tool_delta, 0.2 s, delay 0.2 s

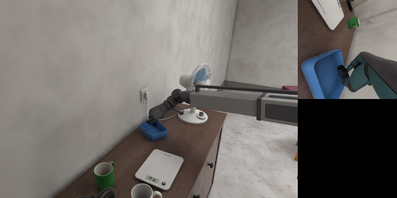R 15 606 1000, -40 82 41, -72 0 -69, 0, tips 16 34 122, 17 61 122, 7 33 70, -8 28 64, -17 31 57. Camera 689, -1 41 91, 100 1 0

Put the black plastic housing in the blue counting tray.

R514504526500500500500t503518493i502485496m500500500r499501498l501500501
